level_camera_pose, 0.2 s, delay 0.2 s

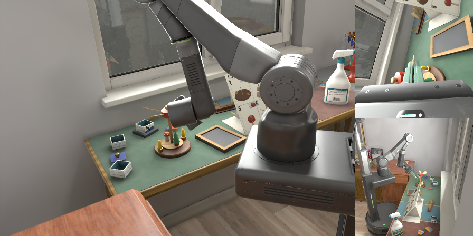R 2 472 1020, 11 42 90, 51 75 -42, 2. Base. Camera 645, -4 43 90, 100 9 0
R501618505511542590551575458002 B500500500

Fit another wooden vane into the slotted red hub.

R492617490490527596562577485000
